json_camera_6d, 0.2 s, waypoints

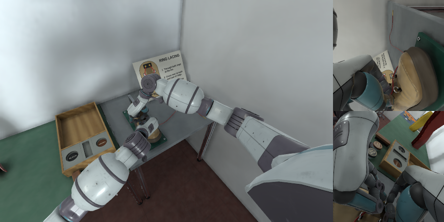R -155 52 811, 3 58 81, -87 42 -26, 0, tips 24 47 133, 27 67 136, 9 54 93. L -134 66 788, -52 -13 84, -77 50 -40, 0, tips 21 -48 153, 25 -67 155, 9 -56 78. Base. Head -23 45. Camera 1536, 0 -70 -71
{"right": {"position": [-0.155, 0.052, 0.811], "rotation": [0.495, 0.698, -0.517, -0.868, 0.420, -0.264], "gripper": 0.000, "thumb": [0.024, 0.047, 0.133], "index": [0.027, 0.067, 0.136], "middle": [0.009, 0.054, 0.093]}, "left": {"position": [-0.134, 0.066, 0.788], "rotation": [0.368, 0.857, 0.362, -0.772, 0.498, -0.395], "gripper": 0.000, "thumb": [0.021, -0.048, 0.153], "index": [0.025, -0.067, 0.155], "middle": [0.009, -0.056, 0.078]}, "base": [0.000, 0.000, 0.000], "head": [-0.407, 0.792]}

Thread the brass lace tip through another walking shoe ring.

{"right": {"position": [-0.154, 0.053, 0.811], "rotation": [0.497, 0.698, -0.516, -0.867, 0.421, -0.265], "gripper": 0.000, "thumb": [0.025, 0.053, 0.130], "index": [0.028, 0.060, 0.132], "middle": [0.009, 0.053, 0.089]}, "left": {"position": [-0.134, 0.065, 0.788], "rotation": [0.367, 0.857, 0.362, -0.772, 0.498, -0.395], "gripper": 0.000, "thumb": [0.022, -0.057, 0.151], "index": [0.026, -0.056, 0.152], "middle": [0.009, -0.056, 0.079]}, "base": [0.000, 0.000, 0.000], "head": [-0.405, 0.793]}
